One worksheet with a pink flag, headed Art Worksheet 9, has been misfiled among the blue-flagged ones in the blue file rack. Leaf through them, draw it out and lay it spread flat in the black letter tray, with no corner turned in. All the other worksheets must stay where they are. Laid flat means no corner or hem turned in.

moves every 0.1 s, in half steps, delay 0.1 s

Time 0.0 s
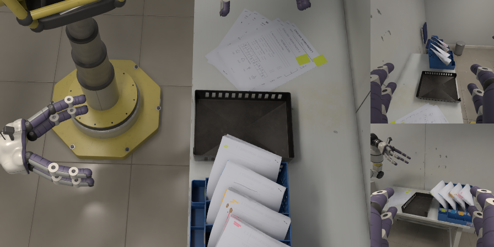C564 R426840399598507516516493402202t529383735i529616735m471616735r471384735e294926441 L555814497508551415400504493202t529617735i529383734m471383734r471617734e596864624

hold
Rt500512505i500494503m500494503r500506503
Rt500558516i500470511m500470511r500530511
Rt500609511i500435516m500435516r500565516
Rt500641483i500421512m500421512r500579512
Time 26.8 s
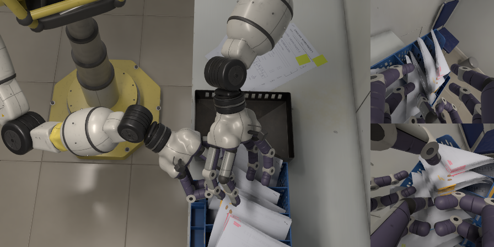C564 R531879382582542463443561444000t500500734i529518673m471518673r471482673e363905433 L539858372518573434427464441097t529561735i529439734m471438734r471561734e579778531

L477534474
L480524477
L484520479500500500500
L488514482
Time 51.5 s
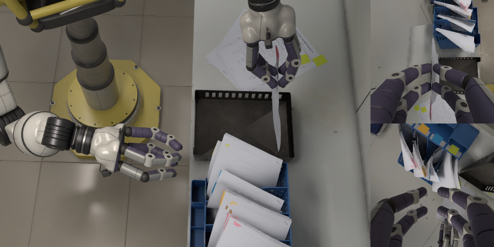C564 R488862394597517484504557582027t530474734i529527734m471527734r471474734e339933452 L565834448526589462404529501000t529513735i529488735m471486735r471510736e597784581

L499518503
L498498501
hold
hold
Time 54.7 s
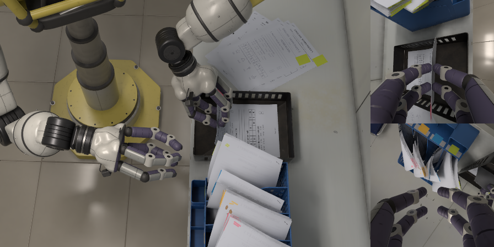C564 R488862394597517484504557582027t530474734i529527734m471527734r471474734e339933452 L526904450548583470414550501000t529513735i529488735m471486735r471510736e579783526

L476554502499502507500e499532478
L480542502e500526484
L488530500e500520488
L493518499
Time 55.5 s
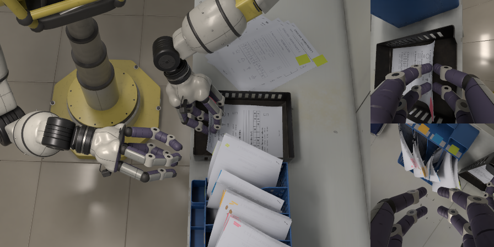C564 R488862393597517484504557582027t530474734i529527734m471527734r471474734e339933452 L520918450545584470412547502000t529513735i529488735m471486735r471510736e577791518

Li500522490r500478490
Lt500492495i500514493m500514493r500487493
Lt500503498i500499497m500500497r500503497
Lt501511500i500488499m500490499r500514499
Lt501512501i500485500m500487500r500515500
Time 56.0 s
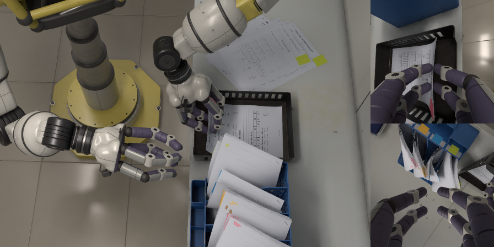C564 R488862393597517484504557582027t530474734i529527734m471527734r471474734e339933452 L520918450544584470412547502000t529514734i529488734m471486734r471511734e577791518

Lr500513501
Lt500503500i500495501m500495501r500505501
Lr500501500
hold
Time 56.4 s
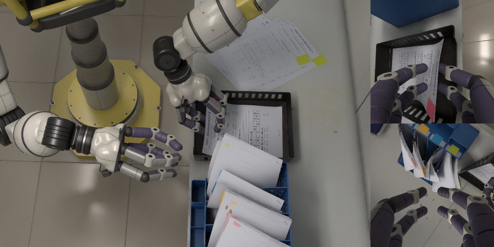C564 R488862393597517484504557582027t530474734i529527734m471527734r471474734e339933452 L520918450544584470412547502026t530526735i529474734m471474734r471526734e577791518

Lm500501500
hold
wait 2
L496500500501500502500
L489502501500500504500
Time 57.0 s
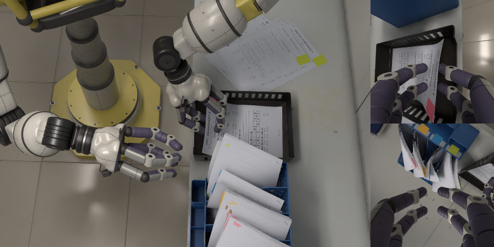C564 R488862393597517484504557582027t530474734i529527734m471527734r471474734e339933452 L520918450544584470412547502025t530525735i529474735m471475735r471526734e577791518

L480500502499500507500
L475500500500500509500
L470498500501500511500
L468498500501500511500
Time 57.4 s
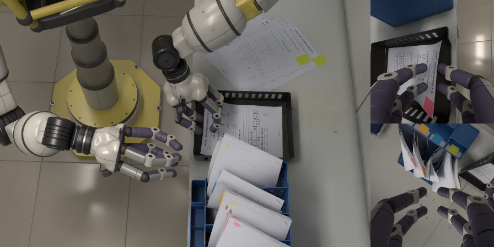C564 R488862393597517484504557582027t530474734i529527734m471527734r471474734e339933452 L516918450540587470410543502025t530525735i529474735m471475735r471526734e577791519

L467496502500500512500
L466494501499500510500
L472490499500500509500
L478490501500500509500e500486509
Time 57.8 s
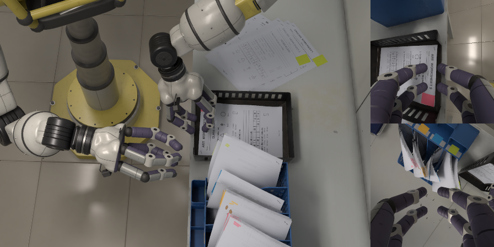C564 R488862394597517484504557582027t530474734i529527734m471527734r471474734e339933452 L509917450534589470407536502025t530525735i529474735m471475735r471526734e577791518

L487494501e502488508
L496496500500500504500e502494508
hold
hold
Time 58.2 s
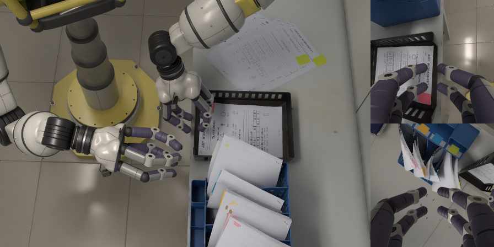C564 R488862393597517484504557582027t530474734i529527734m471527734r471474734e339933452 L506916450531590470406533502025t530525735i529475735m471475735r471526734e577789519

Rt500493500i500506500m500506500r500494500 L499462503498502505500
Rt500488500i500512500m500512500r500488500 L497422504497502511500e530468566
L503396505494500515500e539466588
L510400506494500515500e541476594
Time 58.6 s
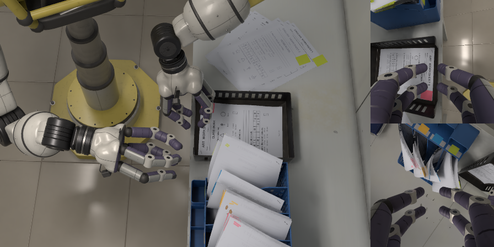C564 R488862394597517484504557582043t530465734i529534734m471534734r471466734e339933452 L505906451526591468404528502025t530526735i529475735m471475735r471526734e580785526

R501502497501500502500 L516406505491500512500e542482598
R503502501500500500500 L523404508486500512500e540490606
R514508501501502493500 L525404509483500511500e538496607
R530524500498506485500 L529406507483500511500e534504607
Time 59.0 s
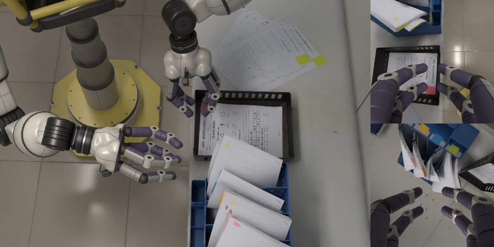C564 R488862393597517484504557582051t530462734i529538734m471538735r471462735e339933452 L508888452518591462402520501025t530525735i529475735m471475735r471526734e588781546

R538532499500508479500 L532406508483498511500e530512604
R538530502499510478500 L533406509482498510500e529518603
R535526501500510479500 L535410510479498507500e527526602
R537530500500510479500 L542412509476496506500e525534603
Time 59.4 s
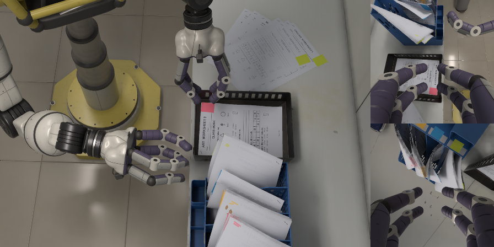C564 R496867393598504479515556582051t530462734i529538734m471538735r471462734e341939463 L514866454510586450401511499025t530525735i529475735m471475735r471526734e595784569

R538530499500510479500 L550416511473496506500e521546605
R541528500500510479500 L553416509473494506500e519550601
R545526495499510482500 L553418509473494506500e515554597
R552524490498508485500 L550418509471494505500e511558590
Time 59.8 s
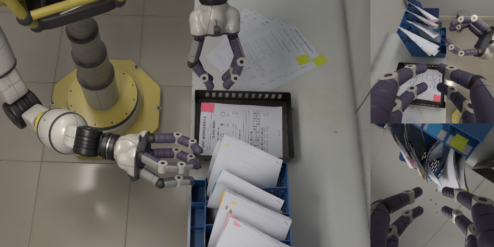C564 R504872393596491474527553581051t530462734i529538734m471538735r471462734e345944475 L524848455508576435400505494025t530525735i529475735m471475735r471526734e600792590

R555514483499506489500 L550418509471494505500
R550506484 L549424510472494504500
R530502488502502499500 L531452506483496502500
R511500496 L513482502
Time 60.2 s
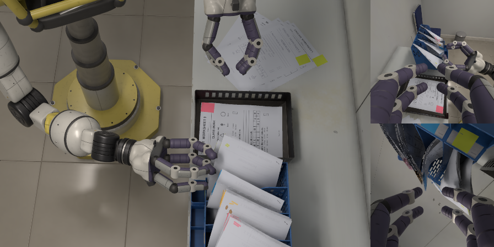C564 R514874389594484471533551579051t530462734i529539734m471538735r471462734e350943476 L534832457508563423400500490025t530525735i529475735m471475735r471526734e602804608

L501498497497500499500
R500500500
R501500502500500500500
R500500500
